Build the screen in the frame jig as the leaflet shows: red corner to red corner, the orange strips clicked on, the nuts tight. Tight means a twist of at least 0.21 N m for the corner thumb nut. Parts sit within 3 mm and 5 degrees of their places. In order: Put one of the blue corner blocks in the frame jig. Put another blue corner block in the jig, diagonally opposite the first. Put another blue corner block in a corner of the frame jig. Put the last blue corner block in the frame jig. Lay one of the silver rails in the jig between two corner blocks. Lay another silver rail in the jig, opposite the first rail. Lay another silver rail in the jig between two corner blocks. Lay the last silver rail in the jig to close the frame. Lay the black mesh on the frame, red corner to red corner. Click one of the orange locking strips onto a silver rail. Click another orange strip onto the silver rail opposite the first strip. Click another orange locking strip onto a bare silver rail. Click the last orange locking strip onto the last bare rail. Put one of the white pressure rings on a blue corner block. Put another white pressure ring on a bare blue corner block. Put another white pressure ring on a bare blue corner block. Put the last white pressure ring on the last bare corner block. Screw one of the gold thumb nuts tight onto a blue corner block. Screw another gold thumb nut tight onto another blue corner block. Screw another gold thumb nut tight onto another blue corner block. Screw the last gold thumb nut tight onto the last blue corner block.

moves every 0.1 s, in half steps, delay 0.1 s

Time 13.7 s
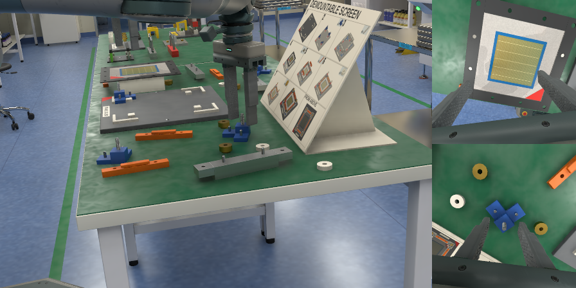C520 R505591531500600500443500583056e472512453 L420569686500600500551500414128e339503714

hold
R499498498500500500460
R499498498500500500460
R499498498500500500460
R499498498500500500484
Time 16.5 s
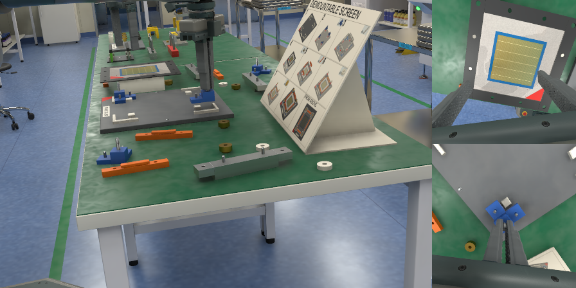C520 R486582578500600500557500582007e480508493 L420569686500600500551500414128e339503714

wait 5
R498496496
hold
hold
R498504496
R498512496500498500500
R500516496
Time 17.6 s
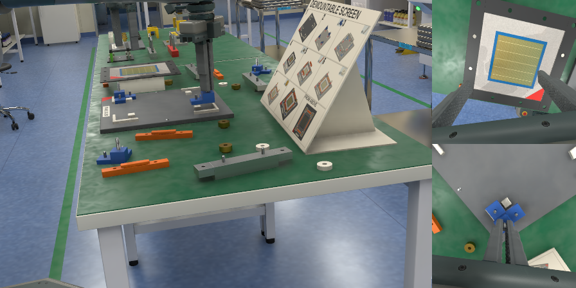C520 R486582578500600500557500583007e480508493 L420569686500600500551500414128e339503714

R500516496
R500516496
R498516496
R498514496
R499514498
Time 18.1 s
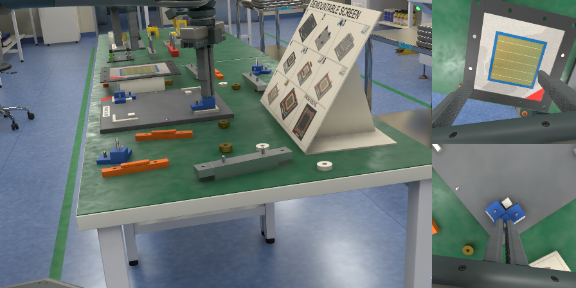C520 R486586577500600500556500583007e480511493 L420569686500600500551500414128e339503714

hold
hold
R498514496
hold
hold
R498500496
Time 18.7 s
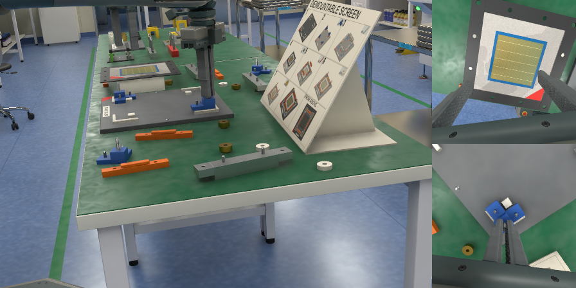C520 R486586578500600499556501583007e480511493 L420569686500600500551500414128e339503714

R498488496
R497478499
R496472500
R496474500
R497484499500502500500
hold
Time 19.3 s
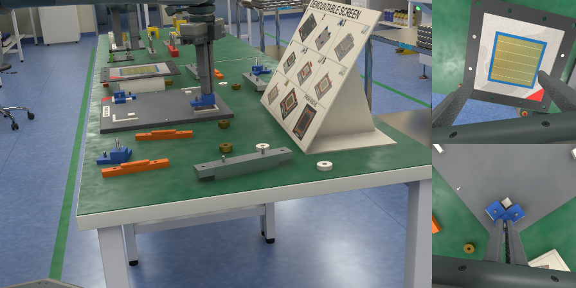C520 R486583578500600500556500583007e480509493 L420569686500600500551500414128e339503714

R499496498
hold
hold
hold
R498504496502498499500
R498512496
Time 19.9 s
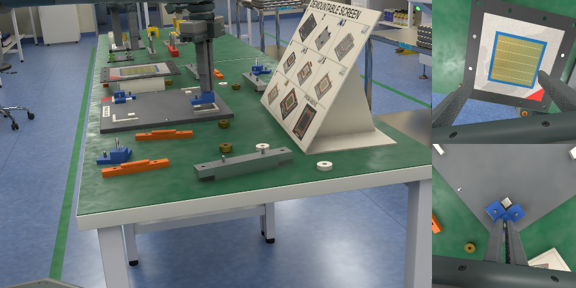C520 R486582578500600500557500582007e480509493 L420569686500600500551500414128e339503714

R498516496
R498516496500498500500
R499516498
R499516498
R501516497
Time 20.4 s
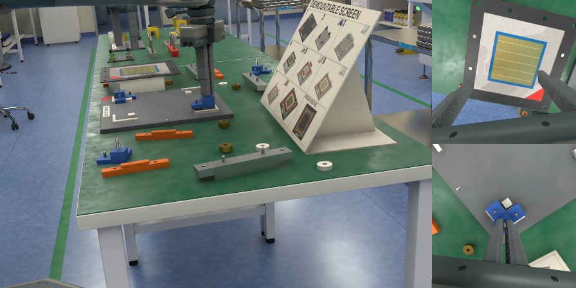C520 R486586578500600500555500583007e480511493 L420569686500600500551500414128e339503714

R500514496
hold
hold
hold
hold
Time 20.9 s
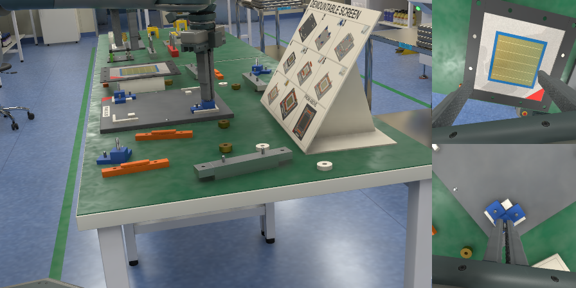C520 R486588578500600500555500583007e480512493 L420569686500600500551500414128e339503714

R500500496499500498520
hold
hold
R499496498500500500500
R499492498
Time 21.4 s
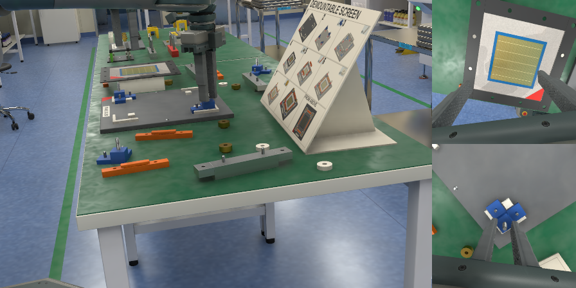C520 R486588577500600500555500583027e480512493 L420569686500600500551500414128e339503714

R499472498
R499450498
R499434498
R496434497
R498452496
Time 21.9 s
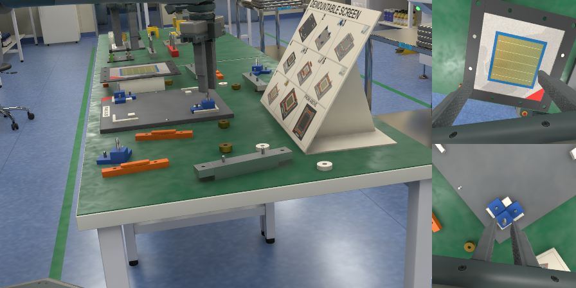C520 R486580577500600500555500583027e480507492 L420569686500600500551500414128e339503714

R496474497
hold
hold
R499496498
hold
hold
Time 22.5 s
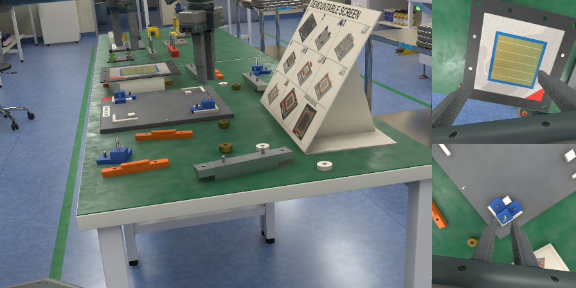C520 R486576577500600500555500583027e480505492 L420569686500600500551500414128e339503714

B500500499
B501502493
B504506481
B507511466
B509514453
B511517442
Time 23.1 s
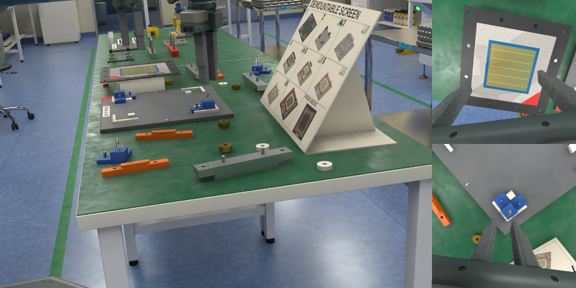C520 R489576570500600500561500579027e476506484 L431569684501600500545499410128e356503717

B513520434
B514522428
B515522425
B515522425
B514521428
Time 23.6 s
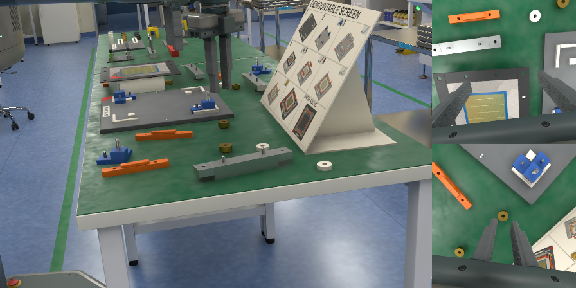C520 R495576544500600500579500561027e460506463 L468569668500600500520499402128e405503720

B513519434
B511517443
B509514454
B506510467
B503505481
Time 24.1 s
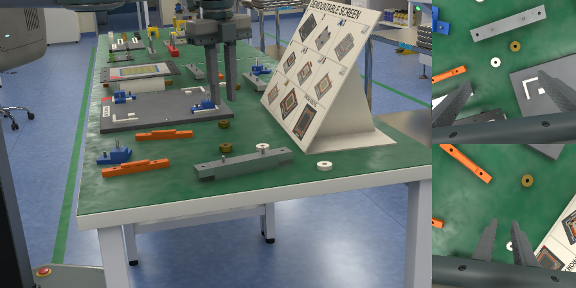C520 R495576521500600500590500543027e445505450 L495569648500600500499500400128e441503713

hold
hold
hold
hold
hold
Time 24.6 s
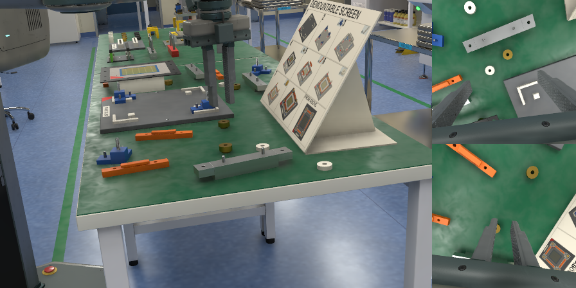C520 R494576518500600500591500541027e444505449 L497568646500600500497500400128e443503712

R475498494500496500529 L514498516500492500500
R449498484500494500500 L532498536500482500500
R411498475500488500500 L558498563500470500500
R381498467500484500500 L572500579500462500500
R361500461500480500500 L570500575502464499500
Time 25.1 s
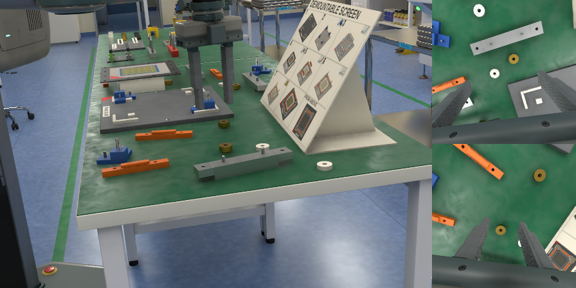C520 R486576516500600500589500545056e440505442 L503569652500600499508499400128e442503712

R348500458501478502500 L556500562502470499500
R344500458501478502500 L535498537
R344500458501478502500e431498428
R346500459499478503500 L505498506e506498495
R359504462499480503500
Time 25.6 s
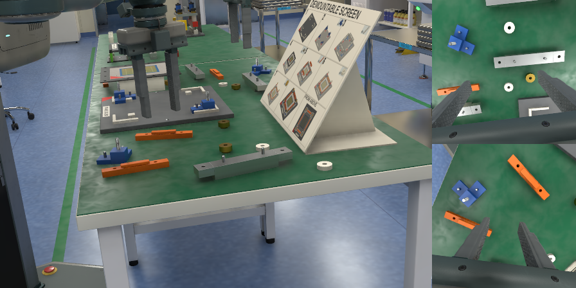C520 R460577509501600500583499556056e428506430 L512569662500600499523500403128e443504712

R393516470
R432530483502492504500
R465528492
R485518496501498502500
hold
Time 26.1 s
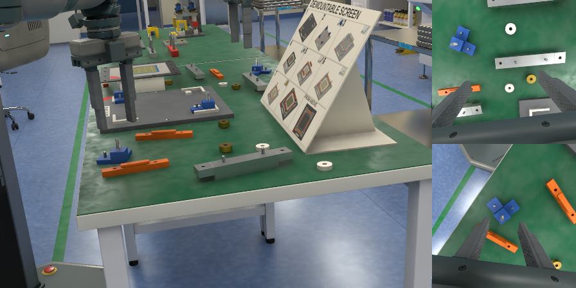C520 R441580504500600500577500563056e419508421 L512569662500600500523500403128e443503712

hold
hold
hold
hold
R499520498500498500500
R499540498
